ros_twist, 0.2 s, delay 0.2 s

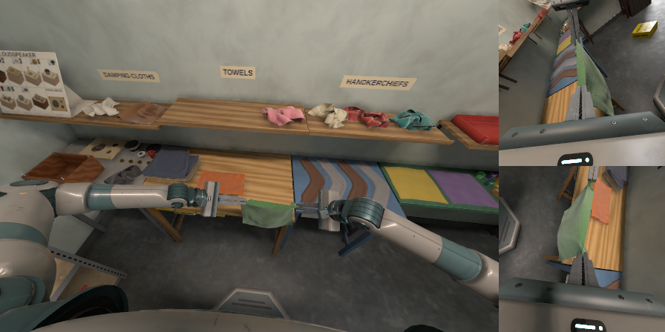R 487 -168 988, 45 44 -77, 86 -1 50, 3. L 490 72 986, 28 -82 -49, -86 1 -51, 2. Base. Camera 132 7 1607, 67 7 -74, 10 -100 0

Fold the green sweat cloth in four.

right_twist: {linear: {x: 0.093, y: -0.003, z: -0.041}, angular: {x: 0.00, y: -0.05, z: 0.00}}
right_gripper: {position: 0.000}
left_twist: {linear: {x: 0.095, y: -0.003, z: -0.044}, angular: {x: 0.00, y: -0.03, z: 0.01}}
left_gripper: {position: 0.000}
cmd_vel: {linear: {x: 0.000, y: 0.000}, angular: {z: 0.00}}
